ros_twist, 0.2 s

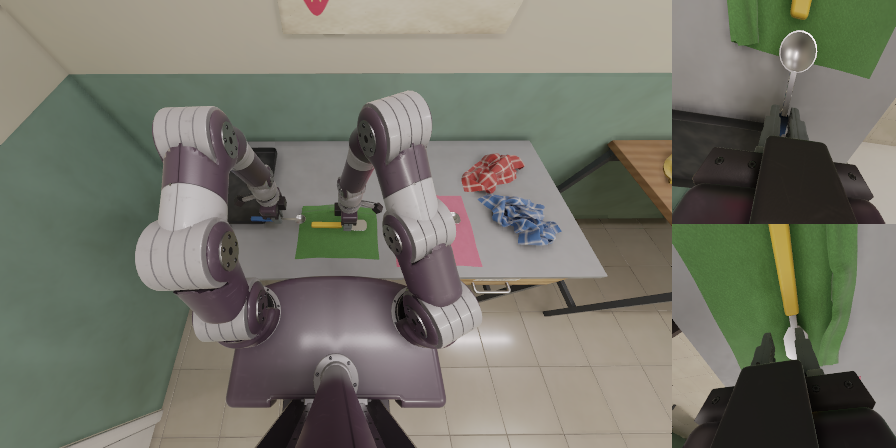R 383 -39 858, 1 0 -100, 100 -1 1, 31. L 399 208 868, 1 0 -100, -100 1 -1, 15. Base. Head 0 62. Camera 7 2 1565, 47 0 -88, 0 -100 0

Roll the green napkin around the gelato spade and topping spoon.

right_twist: {linear: {x: -0.071, y: -0.162, z: 0.012}, angular: {x: 0.01, y: 0.01, z: 0.00}}
right_gripper: {position: 0.031}
left_twist: {linear: {x: 0.003, y: -0.104, z: 0.001}, angular: {x: 0.00, y: 0.00, z: 0.00}}
left_gripper: {position: 0.000}
cmd_vel: {linear: {x: 0.000, y: 0.000}, angular: {z: 0.00}}
head: {pan: 0.00, tilt: 0.00}
